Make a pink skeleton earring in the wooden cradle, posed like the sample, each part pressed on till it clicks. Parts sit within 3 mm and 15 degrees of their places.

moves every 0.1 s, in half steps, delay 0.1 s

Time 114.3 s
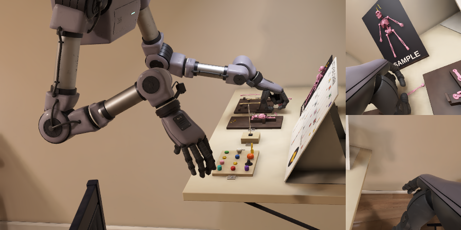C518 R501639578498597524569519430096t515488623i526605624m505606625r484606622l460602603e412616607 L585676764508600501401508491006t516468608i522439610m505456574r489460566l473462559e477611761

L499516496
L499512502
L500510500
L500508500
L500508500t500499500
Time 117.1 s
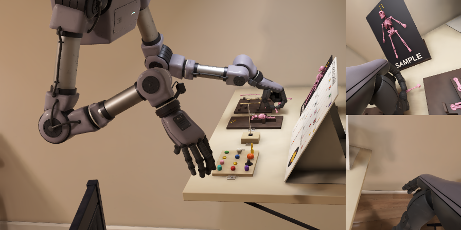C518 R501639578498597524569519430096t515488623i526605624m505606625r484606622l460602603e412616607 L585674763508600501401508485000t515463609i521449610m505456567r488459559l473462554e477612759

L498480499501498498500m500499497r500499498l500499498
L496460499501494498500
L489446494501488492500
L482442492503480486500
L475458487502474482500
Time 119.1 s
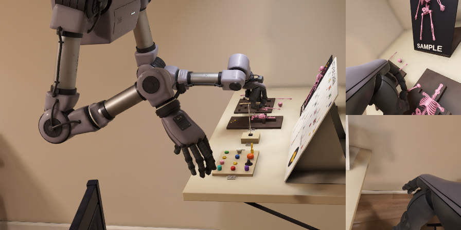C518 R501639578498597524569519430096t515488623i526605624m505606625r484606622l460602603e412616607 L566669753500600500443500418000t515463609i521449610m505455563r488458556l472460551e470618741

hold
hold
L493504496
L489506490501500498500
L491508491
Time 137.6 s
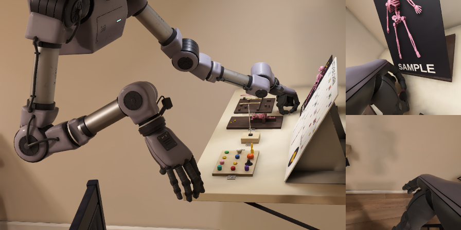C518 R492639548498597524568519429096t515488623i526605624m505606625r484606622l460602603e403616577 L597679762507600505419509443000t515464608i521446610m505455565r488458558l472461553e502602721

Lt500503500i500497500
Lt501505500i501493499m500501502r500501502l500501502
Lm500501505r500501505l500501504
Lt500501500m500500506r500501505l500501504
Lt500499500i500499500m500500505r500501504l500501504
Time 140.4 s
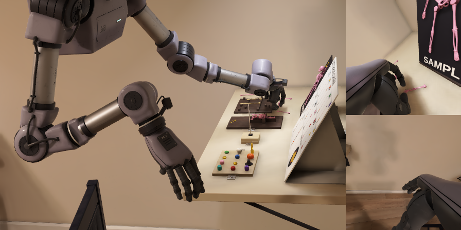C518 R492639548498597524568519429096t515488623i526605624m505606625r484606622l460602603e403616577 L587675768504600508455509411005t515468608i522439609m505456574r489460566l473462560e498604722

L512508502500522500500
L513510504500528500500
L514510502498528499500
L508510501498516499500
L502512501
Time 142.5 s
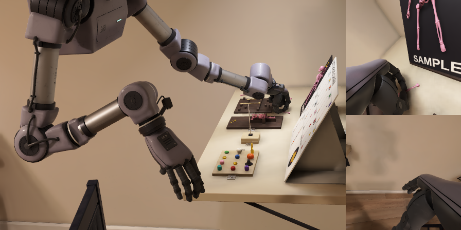C518 R492639548498597524568519429096t515488623i526605624m505606625r484606622l460602603e403616577 L591680768506600506437509423000t515462609i521448610m505456574r489460566l473462560e501603722

L498492499t501497498m500500497r500500497l500500497
L500484500t501495498i500504498
L500482500i500505498m500500497r500500497l500500497
L499480502t501494497i500505497m500500497r500500497l500500498
L500480500i500506497m500500497l500500498
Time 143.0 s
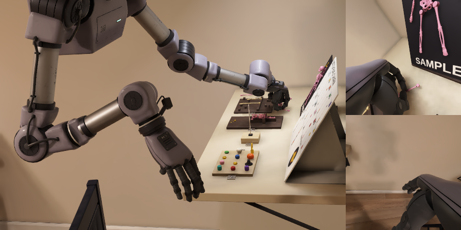C518 R492639548498597524568519429096t515488623i526605624m505606625r484606622l460602603e403616577 L590676768506600506437509423000t515463608i521449610m505456570r489460562l473462556e498603724

L500488500m500500497r500500497l500500498
Lm500500497l500499498
Lt501493497m500500497r500499497l500499498
hold
L500494500m500500497r500499498l500499498
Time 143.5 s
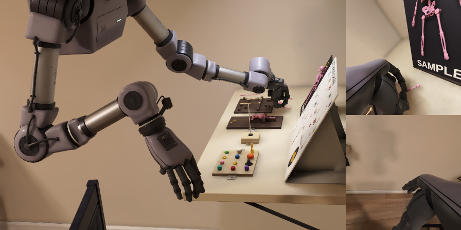C518 R492639548498597524568519429096t515488623i526605624m505606625r484606622l460602603e403616577 L590674768506600506437509423000t515463608i521449610m505456565r488459558l473461553e497604725

L499480497500498500500
L494464494501494498500
L486452485499486496500m500499499r500499499l500499499
L476448476500478494500
L472460470501474490500
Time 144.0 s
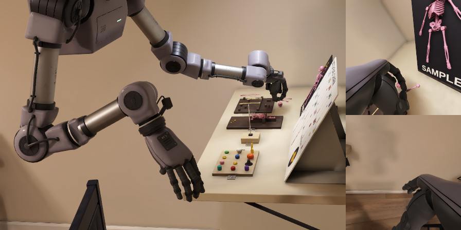C518 R492639548498597524568519430096t515488623i526605624m505606625r484606622l460602603e403616577 L588665766508599507444510418000t515462608i521449610m505456563r488458556l472460551e492605728

L469476465500470487500
L466486464497468489500
L467490464497466489500
L467494464497466491500
L466496462494466492500
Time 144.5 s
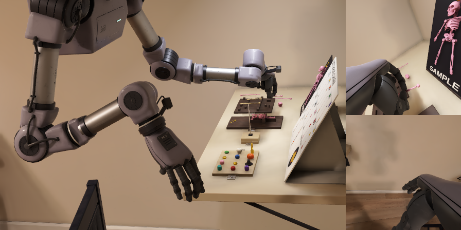C518 R492639548498597524568519429096t515488623i526605624m505606625r484606622l460602603e403616577 L580659757517598510472514405000t515462608i521449610m505455562r488457556l472460551e483610726

L468498462494466494500
L468500462493466496500
L468502462492466498500
L467504464491466501500
L469506465490468505500
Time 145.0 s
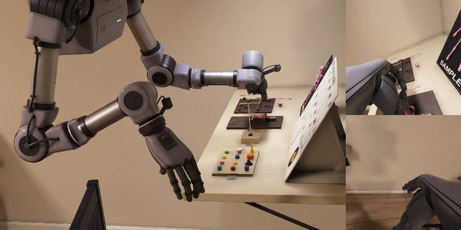C518 R492639548498597524568519429096t515488623i526605624m505606625r484606622l460602603e403616578 L571659747519598509504509400000t515462608i521449610m505455562r488457556l472460551e480613719

L472506464489468507500
L472508464491466510500
L473512468492468512500
L474514469489470513500
L474520469491470514500
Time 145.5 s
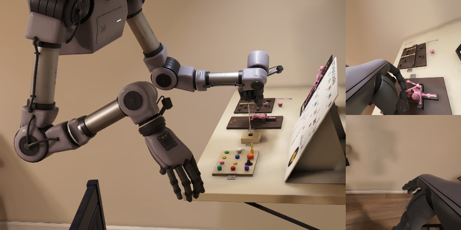C518 R492639548498597524568519429096t515488623i526605624m505606625r484606622l460602603e403616578 L562661737509599505533502406000t515462608i521449610m505455562r488457556l472460551e484614711

L478528472494474511500
L482534477496480507500
L487532487496486505500
L492526493497492503500
L497516497
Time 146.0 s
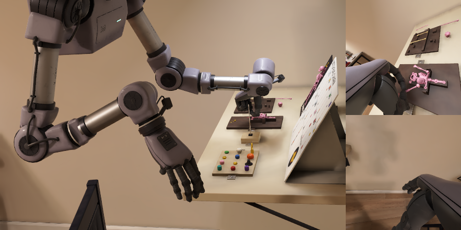C518 R492639548498597524568519429096t515488623i526605624m505606625r484606622l460602603e403616578 L557669731501600501551500414000t515462608i521449610m505455562r488457556l472460551e488614706

hold
hold
hold
L508500502501500498500
L513502506
L513504506503500499500
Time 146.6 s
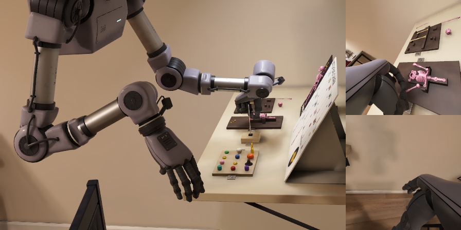C518 R492639548498597524568519429096t515488623i526605624m505606625r484606622l460602603e403616577 L557670731502600501551500414000t515462608i521449610m505455562r488457556l472460551e489613705

L509506505
L504506501
L502504501
hold
L500502500
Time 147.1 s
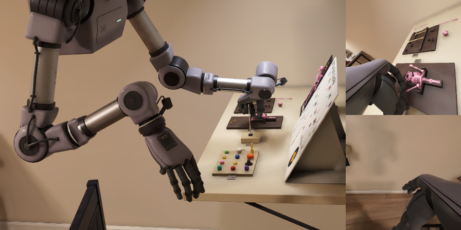C518 R492639548498597524568519429096t515488623i526605624m505606625r484606622l460602603e403616577 L560672732502600502551500414000t515462608i521449610m505455562r488457556l472460551e491613705

hold
hold
hold
L500502500500502500500
L500504500
L500504500
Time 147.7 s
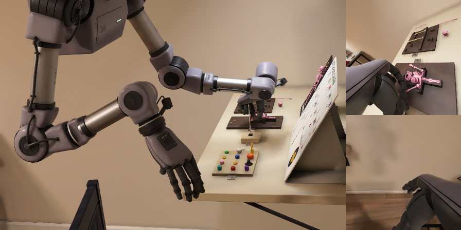C518 R492639548498597524568519429096t515488623i526605624m505606625r484606622l460602603e403616577 L560672732502600502551500414000t515462608i521449610m505455562r488457556l472460551e491613705

hold
L500502500
L500504500
hold
hold
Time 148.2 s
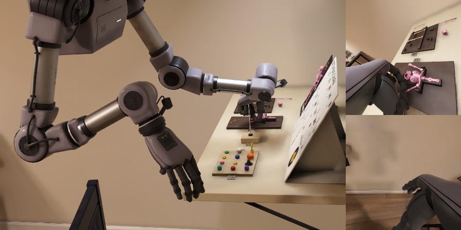C518 R492639548498597524568519429096t515488623i526605624m505606625r484606622l460602603e403616577 L560673732502600502551500414000t515462608i521449610m505455562r488457556l472460551e491613704

hold
Lt501494497i500504498
Lt501497499i500502499
Lt500501500i500499500
hold
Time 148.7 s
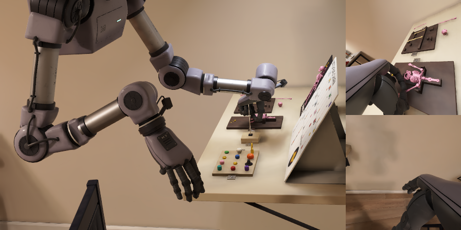C518 R492639548498597524568519429096t515488623i526605624m505606625r484606622l460602603e403616577 L560673732502600502551500414000t515462609i521449610m505455562r488457556l472460551e491613704

Lt500502500i500499500
Lt500503500i500495500m500501504r500501503l500501503
Lt500506500i501492500m500502507r500501505l501502505
Li501492500m500502507r500501506l501502506
Lt500503500m500500506r500501506l500501505
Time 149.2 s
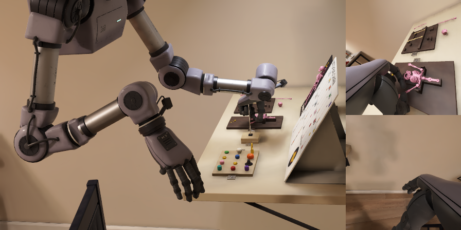C518 R492639548498597524568519429096t515488623i526605624m505606625r484606622l460602603e403616577 L560673732502600502551500414003t515467608i522442610m505457568r488459559l473462554e491613704

Lt501500500m500499505r500501505l500500504
Lt500499500l500500502
hold
Lm500500501r500500501
hold
Ll500500501
hold
L500496500
L500490500
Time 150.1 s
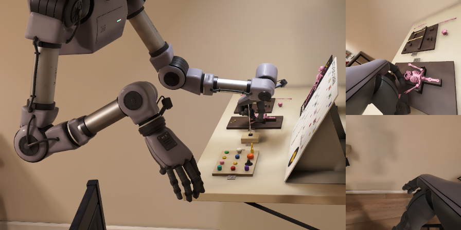C518 R492639548498597524568519429096t515488623i526605624m505606625r484606622l460602603e403616577 L560673732502600502551500414005t515468608i522439610m505457574r489460566l473462560e491613704

L500484500
L500478500
L497476503501514496500
L494474504504532495500
L489478507509550492500
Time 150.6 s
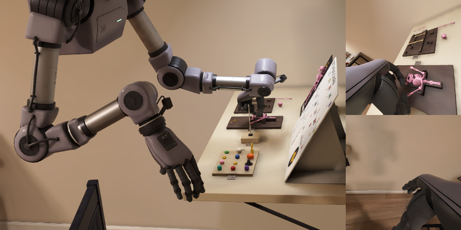C518 R492639548498597524568519429096t515488623i526605624m505606625r484606622l460602603e403616577 L560668732504600502547500412005t515468608i522439610m505457574r489460566l473462560e488613706

L488482511513562487500
L484490512515568486500
L486496512518572485500
L486498512521574486500
L486498512523570488500
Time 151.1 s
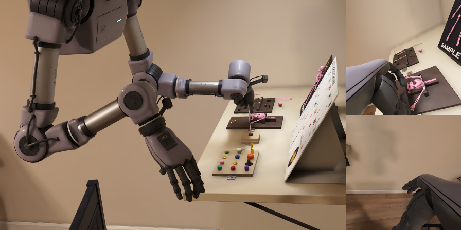C518 R492639548498597524568519430096t515488623i526605624m505606625r484606622l460602603e403616577 L557664735517598508491510401005t515468608i522439610m505457574r489460566l473462560e465618713

L487498513523572493500
L487500513524572497500
L487500513523572499500
L487500513523572501500
L487500515523572507500
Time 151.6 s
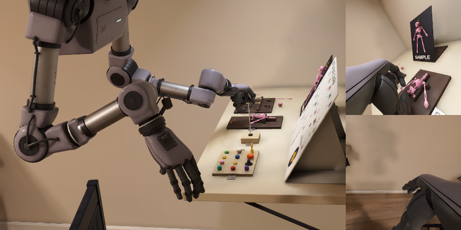C518 R492639548498597524568519430096t515488623i526605624m505606625r484606622l460602603e403616577 L554663739529595515433531433005t515468608i522439610m505457574r489460566l473462560e444612729

L489502515523572512500
L491502516520572517500
L491504516517572520500
L491502514511566518500
L492502512506558519500
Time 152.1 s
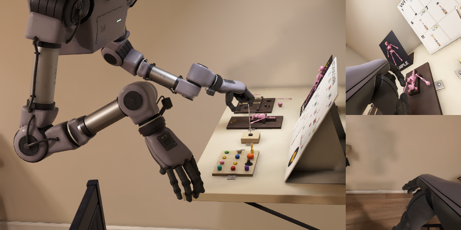C518 R492639548498597524568519430096t515488623i526605624m505606625r484606622l460602603e403616577 L551663742527595515404528497005t515468608i522439610m505457574r489460566l473462560e440596752

L494502513505552518500
L496504511505546516500
L497504510503542516500
L496504507501540517500
L495504509499538516500
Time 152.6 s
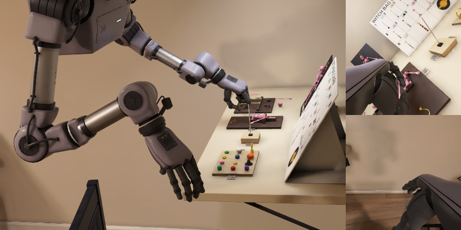C518 R492639548498597524568519430096t515488623i526605624m505606625r484606622l460602603e403616577 L549665745517598509411512544005t515468608i522439610m505457574r489460566l473462560e449581765

L496506507499538515500
L496508507498538514500
L495510509498540514500
L497512510496542513500
L496518507496542513500
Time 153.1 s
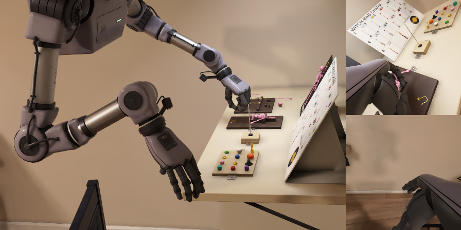C518 R492639548498597524568519429096t515488623i526605624m505606625r484606622l460602603e403616577 L547667747507600504432502573005t515468608i522439610m505457574r489460566l473462560e462573771

L495522503497534510500
L495526503498524506500
L497518501499514504500
L500506500499506502500
hold
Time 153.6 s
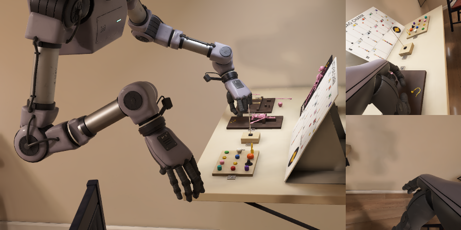C518 R492639548498597524568519429096t515488623i526605624m505606625r484606622l460602603e403616578 L546672748501600500454500589005t515468608i522439610m505457574r489460566l473462560e468582765

hold
L492510498499496502500
L485520493
L487522494
L496516499500498500500
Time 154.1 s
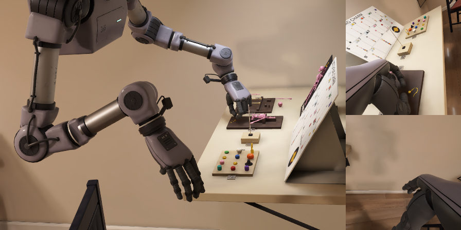C518 R492639548498597524568519429096t515488623i526605624m505606625r484606622l460602603e403616577 L544674748500600500454500589005t515468608i522439610m505457574r489460566l473462560e467584764

L500512500
L500510500
L500508500
L502506501
hold
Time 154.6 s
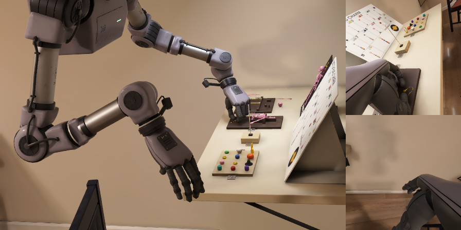C518 R492639548498597524568519429096t515488623i526605624m505606625r484606622l460602603e403616577 L544677747500600500453500588005t515468608i522439610m505457574r489460566l473462560e467586762

hold
Lt500500501i500501501
Lt500496501i500504501
hold
Li500505500
Lt500497500i500505500
Li500505500
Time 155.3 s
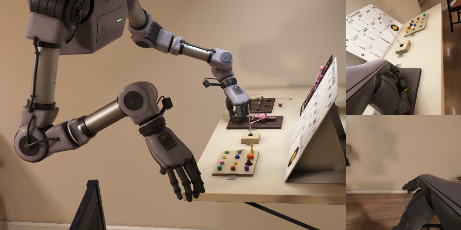C518 R492639548498597524568519429096t515488623i526605624m505606625r484606622l460602603e403616577 L544677747500600500453500588000t516464608i522444609m505457574r489460566l473462560e467587761

Lt500498500i500504500
Lt500501500i500500499
Lt500498499i500502499m500500498r500500498l500500498
Lm500500497r500500497
Lt500497499i500503499m500500497l500500497
Lm500500497r500500497
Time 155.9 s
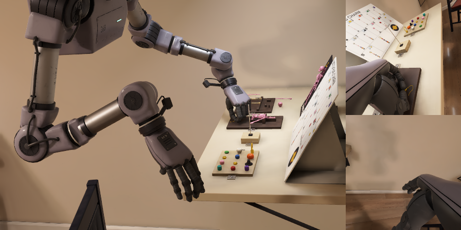C518 R492639548498597524568519429096t515488623i526605624m505606625r484606622l460602603e403616577 L544678747500600500453500588000t516463607i521448609m505457572r489460564l473462558e467587761

Lm500500497r500500497l500500498
Lm500500497l500500498
Lm500500497r500500497l500500498
L498502499
L498496499m500500497r500499498l500499498
